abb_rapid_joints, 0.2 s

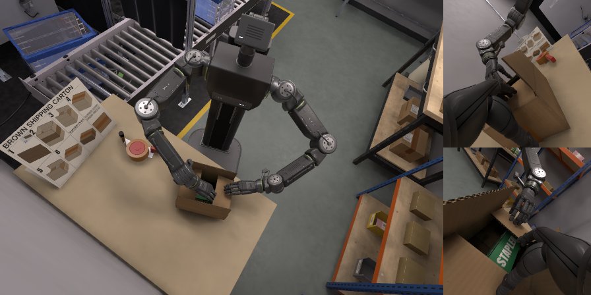R joints 80 26 -92 79 109 -54 -48, 537 -8 908, 0 -1 -100, -2 100 -1, 81, tips 13 -9 103, 18 87 105, 4 87 105, -11 89 103, -23 86 86. L joints 54 61 -78 103 129 -30 -73, 474 133 879, 13 -41 -90, -26 86 -43, 81, tips 13 11 103, 19 -90 104, 3 -92 104, -10 -90 102, -23 -88 86. Torso joints 721. Base. Camera 898 -32 1972, -50 4 -87, -23 96 18
T_ROB_R: MoveAbsJ [80.3,25.9,-92.5,78.6,109.2,-54.2,-48.1], vmax, fine, tool0;
T_ROB_R: g_MoveTo 80.6;
T_ROB_R: Set_thumb [12.7,-9.4,102.7];
T_ROB_R: Set_index [18.0,86.6,105.1];
T_ROB_R: Set_middle [3.8,86.9,105.1];
T_ROB_R: Set_ring [-10.5,88.8,102.8];
T_ROB_R: Set_little [-22.8,86.0,86.5];
T_ROB_L: MoveAbsJ [53.8,60.6,-77.8,102.9,129.5,-30.4,-72.6], vmax, fine, tool0;
T_ROB_L: g_MoveTo 80.6;
T_ROB_L: Set_thumb [12.9,10.8,103.0];
T_ROB_L: Set_index [18.5,-90.2,103.9];
T_ROB_L: Set_middle [3.2,-92.2,104.4];
T_ROB_L: Set_ring [-10.5,-90.0,102.3];
T_ROB_L: Set_little [-23.2,-87.5,85.9];
Set_torso [721.5];
Set_base [0.0,0.0,0.0];

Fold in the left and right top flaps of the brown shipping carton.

T_ROB_R: MoveAbsJ [77.8,24.3,-92.9,76.4,108.5,-52.3,-49.8], vmax, fine, tool0;
T_ROB_R: Set_thumb [12.7,-7.4,102.7];
T_ROB_R: Set_index [18.0,89.6,104.1];
T_ROB_R: Set_middle [3.5,90.6,104.7];
T_ROB_R: Set_ring [-10.7,90.5,101.7];
T_ROB_R: Set_little [-22.8,85.6,86.5];
T_ROB_L: MoveAbsJ [57.7,61.8,-80.1,104.6,127.0,-30.9,-67.8], vmax, fine, tool0;
T_ROB_L: Set_thumb [13.0,10.7,103.1];
T_ROB_L: Set_index [18.4,-89.5,103.6];
T_ROB_L: Set_middle [3.3,-87.1,105.8];
T_ROB_L: Set_little [-23.2,-87.4,85.9];
Set_base [0.1,0.0,0.0];
